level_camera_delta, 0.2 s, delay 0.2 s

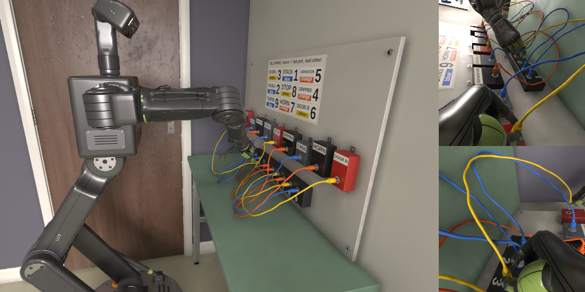R 171 393 1066, 68 72 17, -25 1 97, 2, tips 14 35 125, 16 59 126, 7 45 65, -10 42 58, -21 41 53. L 118 267 1340, 63 76 17, -26 0 97, 2, tips 14 -34 125, 16 -58 125, 6 -44 66, -10 -42 58, -21 -41 53. Base. Camera 497, 1 29 96, 100 -2 0

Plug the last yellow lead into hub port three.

R517497505499495503498t501509498i501493497m500500500r500500500l501500500 L510499504499498505499t501494499i501506499m500500500l500500500 B500500500
